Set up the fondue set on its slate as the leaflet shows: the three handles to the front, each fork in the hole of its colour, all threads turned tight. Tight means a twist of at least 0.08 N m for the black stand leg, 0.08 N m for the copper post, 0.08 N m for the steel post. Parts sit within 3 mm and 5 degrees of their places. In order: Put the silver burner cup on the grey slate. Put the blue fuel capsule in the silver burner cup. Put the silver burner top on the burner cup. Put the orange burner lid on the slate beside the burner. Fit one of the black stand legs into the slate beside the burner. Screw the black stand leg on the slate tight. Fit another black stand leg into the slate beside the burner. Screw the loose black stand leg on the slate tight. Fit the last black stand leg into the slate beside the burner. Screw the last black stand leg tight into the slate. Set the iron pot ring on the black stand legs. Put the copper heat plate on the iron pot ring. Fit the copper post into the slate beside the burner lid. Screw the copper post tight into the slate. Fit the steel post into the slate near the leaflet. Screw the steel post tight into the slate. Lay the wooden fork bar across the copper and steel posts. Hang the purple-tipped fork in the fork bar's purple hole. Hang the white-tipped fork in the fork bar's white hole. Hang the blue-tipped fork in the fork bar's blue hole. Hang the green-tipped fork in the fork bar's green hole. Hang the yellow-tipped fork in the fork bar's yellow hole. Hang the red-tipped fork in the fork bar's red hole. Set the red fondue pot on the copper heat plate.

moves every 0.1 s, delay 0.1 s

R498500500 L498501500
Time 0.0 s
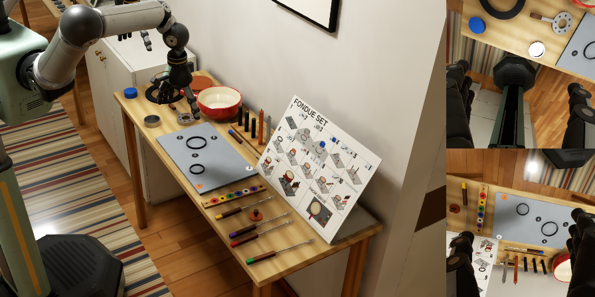C536 R463704593499600500428500570126t500425645i523574647m500574647r477574647e412616539 L414697701500600501572501430126t500576645i523426647m500426647r477426647e337618705

hold
R499501499
R499502498501501500500
R499504496503502500500
R499505495504503501500
R499506494504504501500 L498500499
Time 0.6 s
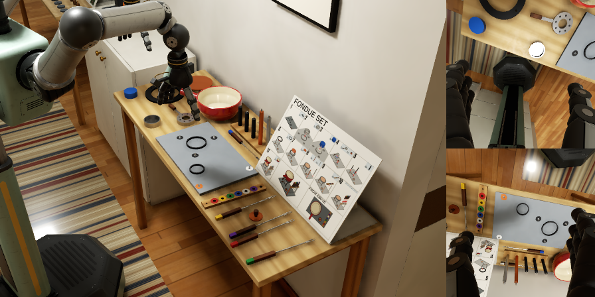C536 R463705593499600501429499570126t500425645i523574647m500574647r477574647e412618537 L414697701500600501572501430126t500576645i523426647m500426647r477426647e337618705

R499508494505504501500
R499510494506505502500
R499513495507505502500e503521482
R498515497507505502500e504525481
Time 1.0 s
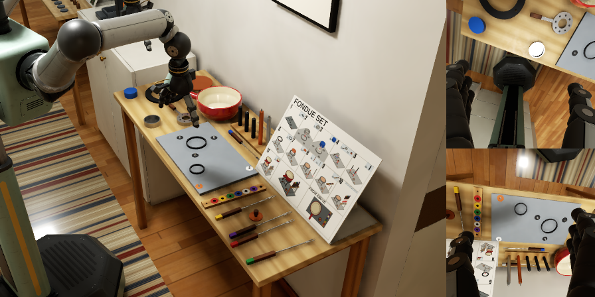C536 R463708591497600508433492574126t500425645i523574647m500574647r477574647e412623531 L414697701500600501572501430126t500576645i523426647m500426647r477426647e337618705

R497517499508504503500e504526482
R496519501509504504500e505528484
R496520505509504504500e507531485
R495521510509503505500e510533488
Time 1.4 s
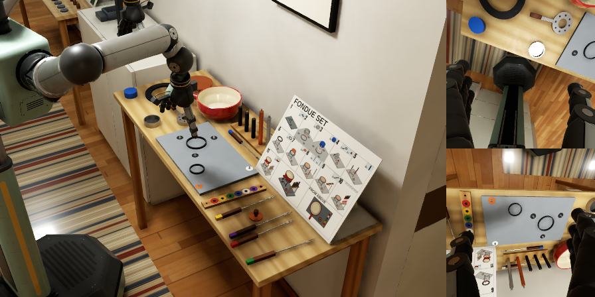C536 R463714590493598520439480577126t500425645i523574647m500574647r477574647e413635523 L414697701500600501572501430126t500576645i523426647m500426647r477426647e337618705

R493523515509502505500e512535491
R492524519509501505500e513537493
R491523524509500506500e516538497
R491521529508499505500e519538503
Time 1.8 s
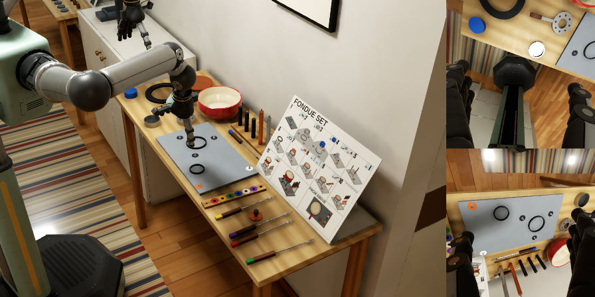C536 R461724595487593534445465576126t500425645i523574647m500574647r477574647e417651518 L414697701500600501572501430126t500576645i523426647m500426647r477426647e337618705

R489520534507497505500e521536506
R487518538507496505500e522534510
R486515540506495504500e524533515
R485512541505493503500e525527519
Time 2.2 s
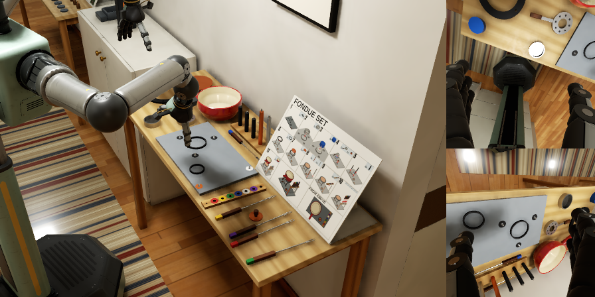C536 R456734611477586545446450568126t500425645i523574647m500574647r477574647e426666520 L414697701500600501572501430126t500576645i523426647m500426647r477426647e337618705

R483509543504492502500e527521524
R482508543503491501500
R483504542502491500500e525513530
R483502538501491499500e523506532 Le502499499
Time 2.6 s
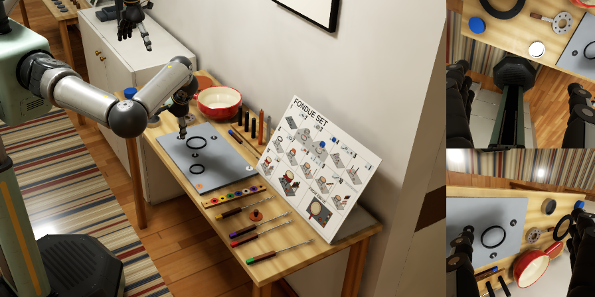C536 R449738630468583547441444558126t500425645i523574647m500574647r477574647e436676530 L414697701500600501572501430126t500576645i523426647m500426647r477426647e337618705

R483500537500490497500e522500533
R485499533499491495500e521496533
R486497530498491495500e519490534 Le501501496
R488497526497492494500e515486534
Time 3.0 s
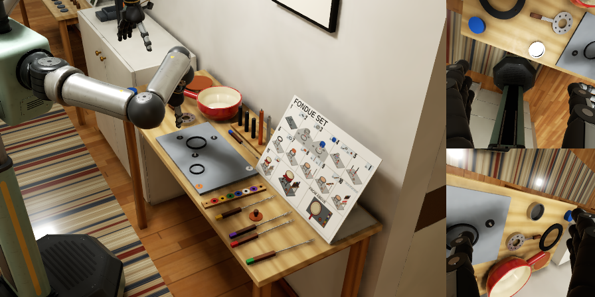C536 R442738645465584542431447549126t500425645i523574647m500574647r477574647e446677544 L414697701499600501572501430126t500576645i523426647m500426647r477426647e337617706

R491495522496492492500e513481533
R493495519496493492500e510479532
R495496516496494492500e508479528
R497496512496494491500e505476525
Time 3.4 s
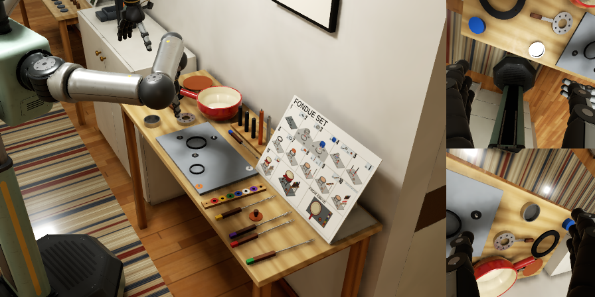C536 R439736655470589533420457543126t500425645i523574647m500574647r477574647e451670558 L414697701500600501572501430126t500576645i523426647m500426647r477426647e337618705

R500495509496495491500e502475525
R502494507495496491500e501476522
R503494506496497491500e499476520
R504494504497498492500e498479516
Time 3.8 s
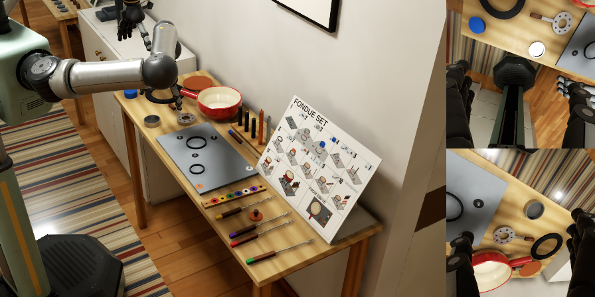C536 R440734659479595525412471539126t500425645i523574647m500574647r477574647e453660568 L414697701500600501572501430126t500576645i523426647m500426647r477426647e337618705

R505494503497499493500e498482513
R505495502497499493500e497483513
R504496501497499494500e497485511
R503496501498499496500e497488508
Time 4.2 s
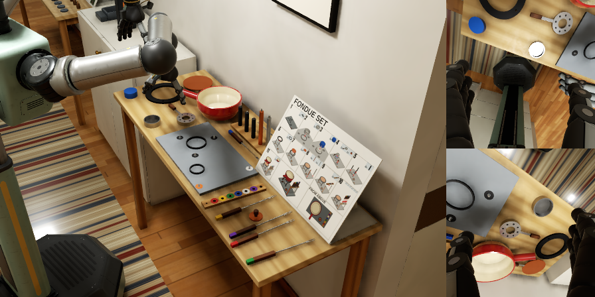C536 R442732661490597520409483538126t500425645i523574647m500574647r477574647e452651573 L414697701500600501572501430126t500576645i523426647m500426647r477426647e337618705

R502497500499499497500e498492505
R500499500499500498500e499494504
R499500500
R499500500500500499500
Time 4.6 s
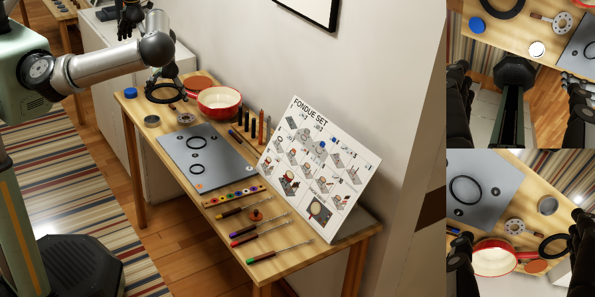C536 R444730661494598518408488537126t500425645i523574647m500574647r477574647e451648575 L414697701500600501572501430126t500576645i523426647m500426647r477426647e337618705

hold
hold
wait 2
R497501500
hold
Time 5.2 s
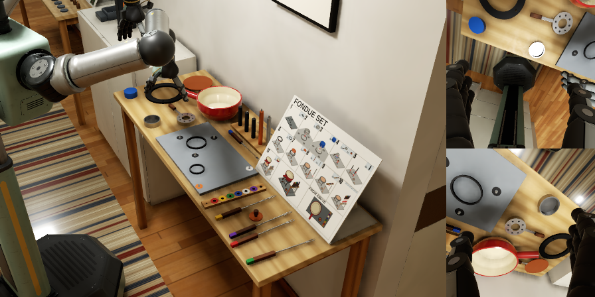C536 R444730661495598518408489537126t500425645i523574647m500574647r477574647e451648575 L414697701500600501572501430126t500576645i523426647m500426647r477426647e337618705

hold
R497501501 L496501502
R494507505t500503500i500496500m500496500r500496500 L487505510500499498500
R490513510499499500500t500507500i500493500m500493500r500493500 L475509519500498497500
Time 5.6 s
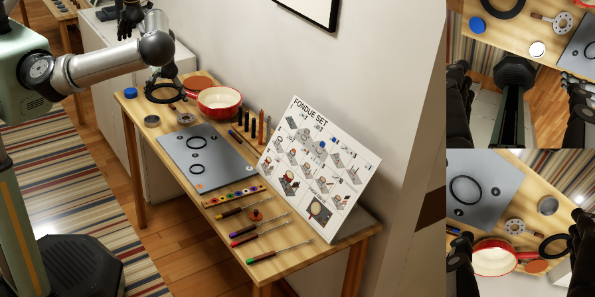C536 R443731661495598518408489537126t500425645i523574647m500574647r477574647e451648576 L413697701500600501572501431126t500576645i523426647m500426647r477426647e337618705

R485520516497498499500t500510500i500490500m500490500r500490500 L463514530500498496500
R482525521496497499500t500511500i500490500m500490500r500490500 L456516536500497495500
R481528523496497499500t500509500i500490500m500490500r500490500 L453517538499497495500
R481530522495496499500t500507500i500489500m500489500r500489500e498504545 L453517538499497495500
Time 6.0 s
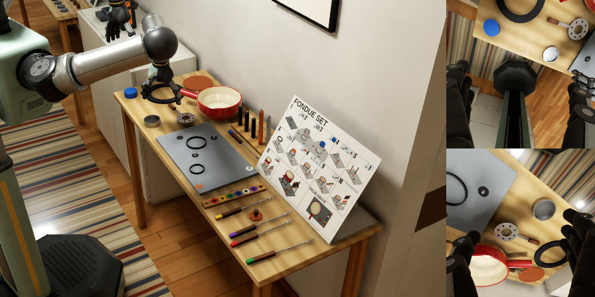C536 R437740669495599513407491534109t500436646i523562647m500562647r477562647e452649587 L397703714507600501574496433126t500576645i523426647m500426647r477426647e321619722

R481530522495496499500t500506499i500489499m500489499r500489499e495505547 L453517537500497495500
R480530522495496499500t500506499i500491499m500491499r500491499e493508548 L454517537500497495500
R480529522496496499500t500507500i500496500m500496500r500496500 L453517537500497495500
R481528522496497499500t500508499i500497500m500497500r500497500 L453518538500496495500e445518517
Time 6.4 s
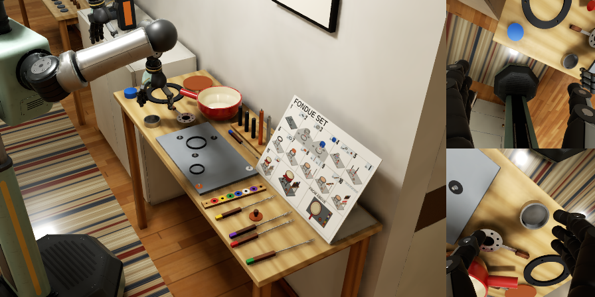C536 R429753678496600505405495529089t500443645i523550646m500550646r477550646e450652606 L378710731515599500577489437126t500576645i523426647m500426647r477426647e296625737

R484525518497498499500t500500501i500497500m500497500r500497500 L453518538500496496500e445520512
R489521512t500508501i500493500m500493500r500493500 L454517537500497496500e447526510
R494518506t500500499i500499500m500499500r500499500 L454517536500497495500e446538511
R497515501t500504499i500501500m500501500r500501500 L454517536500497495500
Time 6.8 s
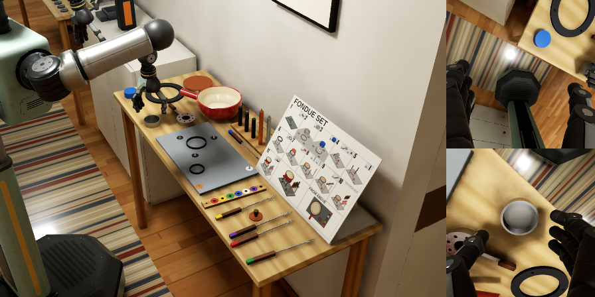C536 R424762685497600501404497527083t500446646i523547646m500547646r477547646e446657621 L360717745521598500579483440126t500576645i523426647m500426647r477426647e271635743

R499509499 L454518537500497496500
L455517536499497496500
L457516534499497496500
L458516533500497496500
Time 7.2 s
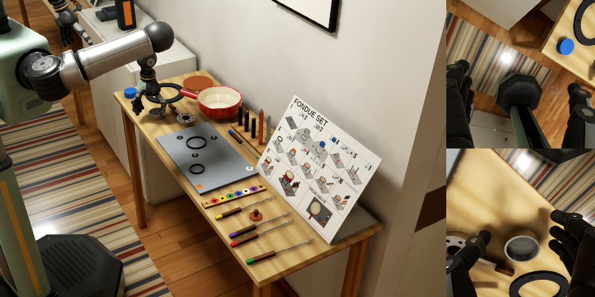C536 R423766686497600501404497527080t500450645i523547646m500547646r477547646e446660623 L338725763530595500579475444126t500576645i523426647m500426647r477426647e248653743

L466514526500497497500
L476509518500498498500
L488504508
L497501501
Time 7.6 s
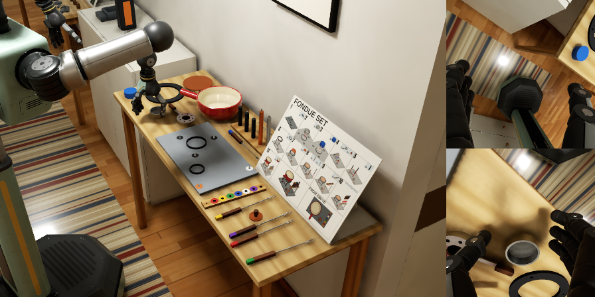C536 R423766686497600501404497527080t500450645i523547646m500547646r477547646e446660622 L325730773534594500580471447126t500576645i523426647m500426647r477426647e236665739

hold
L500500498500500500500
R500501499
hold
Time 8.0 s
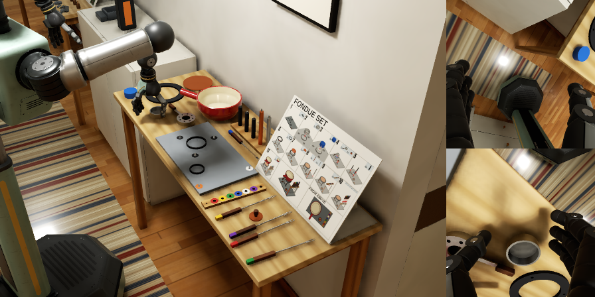C536 R423766686497600501404497527080t500450645i523547646m500547646r477547646e446660622 L325730774534594500580471447126t500576645i523426647m500426647r477426647e236666739

hold
hold
hold
R503497511500503501500 L500500498
R506494523500506501500 L500500498
